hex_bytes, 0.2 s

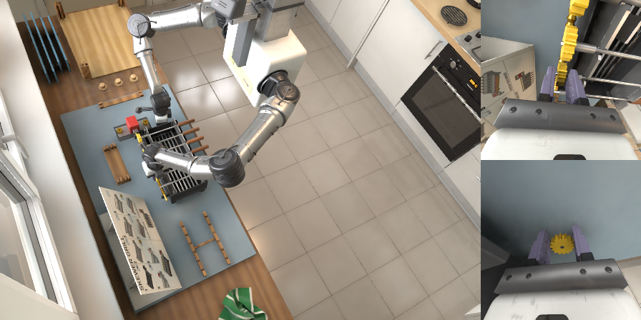R -131 1606 1039, 0 100 0, -22 0 98, 39. L -113 1466 694, 1 100 0, 89 -1 47, 21. Base. Camera 2454, 14 87 47, 99 -16 0

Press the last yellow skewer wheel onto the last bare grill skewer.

800800800800800800FC3800800800800800800B25800800800
